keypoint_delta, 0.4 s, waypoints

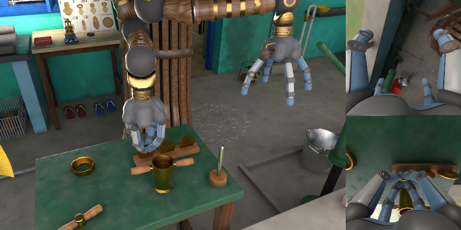R -81 544 665, 0 100 0, 92 0 -39, 2, tips 0 -11 178, 11 -1 178, 0 11 178, -11 1 178. L 359 425 835, 7 99 -12, -100 6 -5, 195, tips 0 110 179, 110 0 179, 0 -110 179, -110 0 179. Base. Camera 609, 0 54 84, 100 -1 0

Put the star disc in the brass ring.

R462471511513501477504498481t500521486i470501478m501469477r530499477 L500500500
